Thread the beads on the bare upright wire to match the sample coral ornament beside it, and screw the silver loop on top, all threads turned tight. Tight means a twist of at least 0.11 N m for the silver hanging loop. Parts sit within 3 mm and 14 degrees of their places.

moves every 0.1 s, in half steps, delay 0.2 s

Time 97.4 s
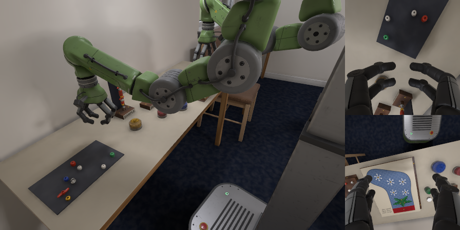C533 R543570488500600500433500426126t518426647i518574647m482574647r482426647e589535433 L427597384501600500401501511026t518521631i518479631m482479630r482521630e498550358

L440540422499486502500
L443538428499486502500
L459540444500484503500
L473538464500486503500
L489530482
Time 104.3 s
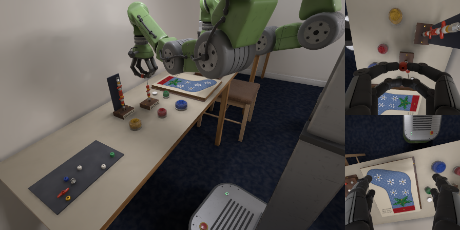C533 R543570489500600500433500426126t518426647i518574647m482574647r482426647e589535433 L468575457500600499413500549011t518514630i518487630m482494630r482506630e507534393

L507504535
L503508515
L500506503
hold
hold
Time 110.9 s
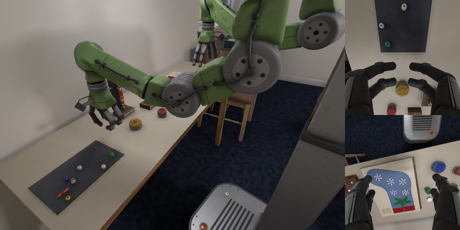C533 R543570488500600500433500426126t518426647i518574647m482574647r482426647e589535433 L437598384500600501416500554024t518520630i518480631m482480631r482520631e507551355

L447530418
L459530434
L471530451
L484526473
L493518489
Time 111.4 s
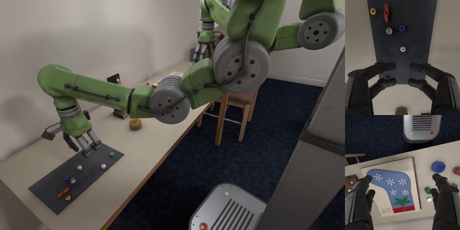C533 R542570488500600500433500426126t518426647i518574647m482574647r482426647e589535433 L423608360501600501416500554024t518520630i518480631m482480631r482520631e498551349

L501508498
hold
L503498500
hold
hold
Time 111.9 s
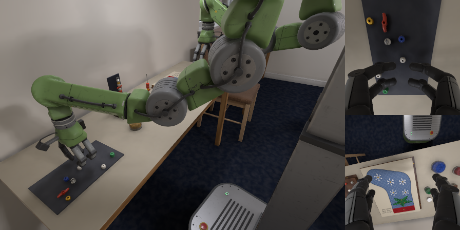C533 R543570488500600500433500426126t518426647i518574647m482574647r482426647e589535433 L421611358500600500416500554024t518520630i518480631m482480631r482520631e498552348

hold
L502498501
L503498503
hold
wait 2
L503510500
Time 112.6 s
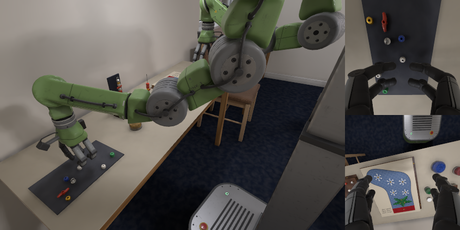C533 R543570488500600500433500426126t518426647i518574647m482574647r482426647e589535433 L421612358500600500416500554024t518520630i518480631m482480631r482520631e498552349

L503524500
L503536500
L502542501
L500532500
L503518500
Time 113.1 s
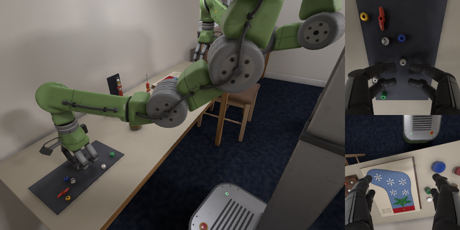C533 R543570488500600500433500426126t518426647i518574647m482574647r482426647e589535433 L421619358500600500416500554024t518520630i518480631m482480631r482520631e498554349

hold
L503500500
Lm500499500
Lt500494500i500505500m500505500r500495500
hold
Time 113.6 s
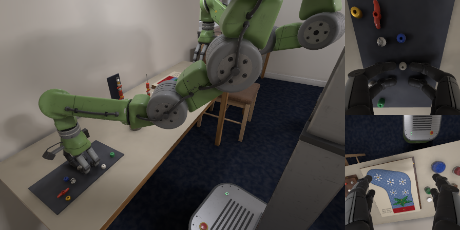C533 R543570488500600500433500426126t518426647i518574647m482574647r482426647e589535433 L421621358500600500416500554024t518520630i518480631m482481631r482520631e498554349

Li500505500m500505500r500495500
Lt500497500i500505500m500505500r500495500
Li500505500m500505500r500495500
Lt500501500i500502500m500505500r500495500
Lt500502500i500499500m500505500r500495500
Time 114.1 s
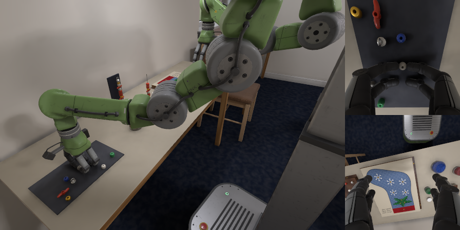C533 R543570488500600500433500426126t518426647i518574647m482574647r482426647e589535433 L421621359500600500416500554011t518514631i518486631m482488631r482512631e498554349

Lm500505500r500495500
Li500499500m500505500r500495500
Lt500497499i500503499m500502499r500498499
Lt500495498i500507497m500504497r500496497
Lt500494498i500508497m500505496r500494496
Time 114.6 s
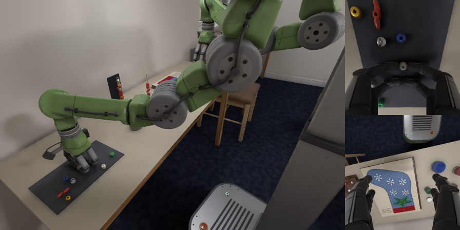C533 R543570488500600500433500426126t518426647i518574647m482574647r482426647e589535433 L421621359500600500416500554013t518515631i518486631m482493631r482507631e498554349

Lm500505497
Li500507497
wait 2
L503480500
L503460500
L506438508
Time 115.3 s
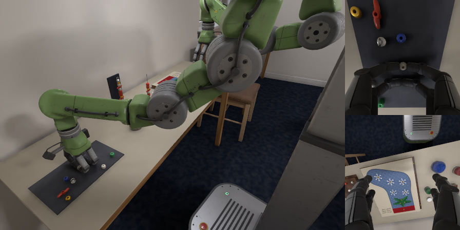C533 R543570488500600500433500426126t518426647i518574647m482574647r482426647e589535433 L421621359500600500416500554009t518513630i518488630m482494630r482506630e498554349

L513430522
L528436550
L543452576
L554464591
L554470594
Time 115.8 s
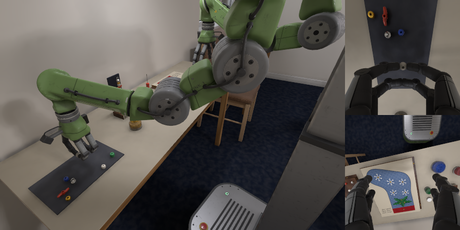C533 R543570488500600500433500426126t518426647i518574647m482574647r482426647e589535433 L424607363499600500416499554009t518513631i518488630m482494630r482506630e500552350

L553472595
L553474595
L554472594
L554472594
L551470594
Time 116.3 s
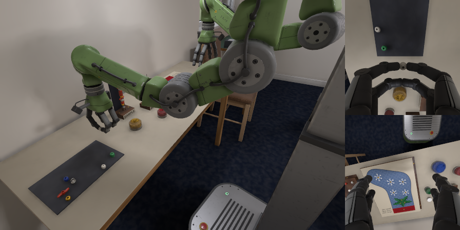C533 R543570488500600500433500426126t518426647i518574647m482574647r482426647e589535433 L438599390499600500416500554009t518513631i518488630m482494630r482506630e508551358

L553472592
L553472592
L553470595
L550468595
L547466593
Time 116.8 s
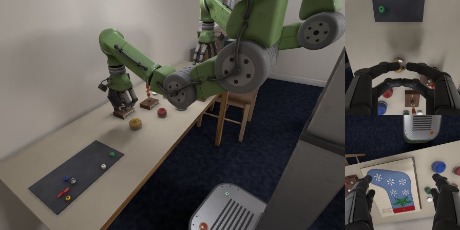C533 R543570488500600500433500426126t518426647i518574647m482574647r482426647e589535433 L452592415499600500416500554009t518513631i518488630m482494630r482506630e509548368

L543464592
L538460593
L534454595
L530452594
L527456592
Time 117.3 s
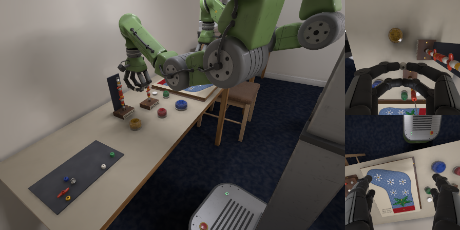C533 R543570488500600500433500426126t518426647i518574647m482574647r482426647e589535433 L463582440500600499416500554009t518513631i518488630m482494630r482506630e508541383

L524464586
L521478574
L516492558
L511506536
L504508517
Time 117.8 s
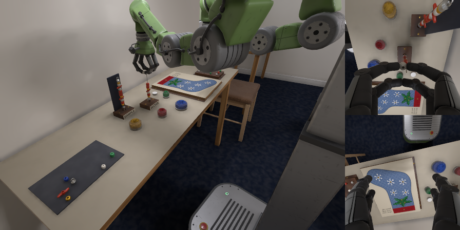C533 R543570489500600500433500426126t518426647i518574647m482574647r482426647e589535433 L469574461500600499416500554009t518513631i518488630m482494630r482506630e506532396

L503506503
hold
L501500496
hold
hold
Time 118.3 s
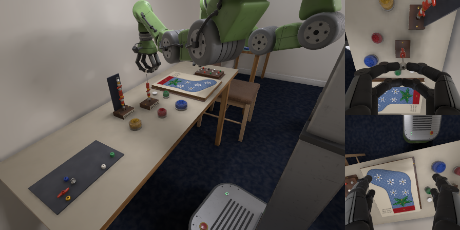C533 R543570488500600500433500426126t518426647i518574647m482574647r482426647e589535433 L470576466500600500416500554009t518513631i518488630m482494630r482506630e506531400

hold
L498498496
hold
hold
L501498496
hold
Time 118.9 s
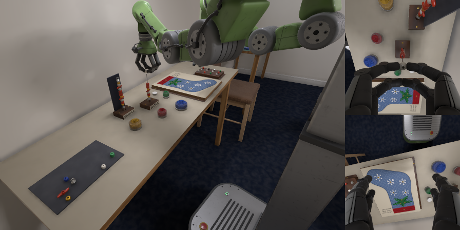C533 R543570489500600500433500426126t518426647i518574647m482574647r482426647e589535433 L470576466500600500416500554009t518513631i518488630m482494630r482506630e506532400

hold
L500502497
L501504498
L503506497
L501506496
L500508497
L500508497
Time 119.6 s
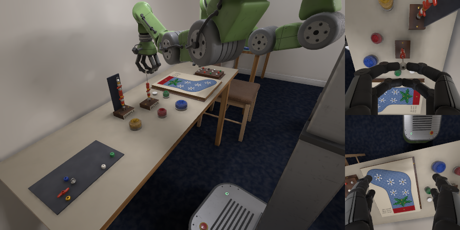C533 R543570489500600500433500426126t518426647i518574647m482574647r482426647e589535433 L470577466500600500416500554009t518513631i518488630m482494630r482506630e506532400

hold
hold
hold
L501512498
L501526498
L500538497
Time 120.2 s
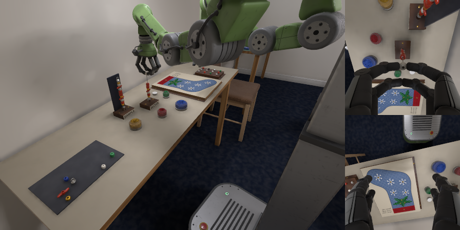C533 R543570489500600500433500426126t518426647i518574647m482574647r482426647e589535433 L470578466500600500416500554009t518513631i518488630m482494630r482506630e506533399

L500544497
L501536496
L501522496t500496498i500505498m500504498r500496498
L501508498t500499499i500502499m500501499r500499499
Lt500501500i500499500m500499500r500501500
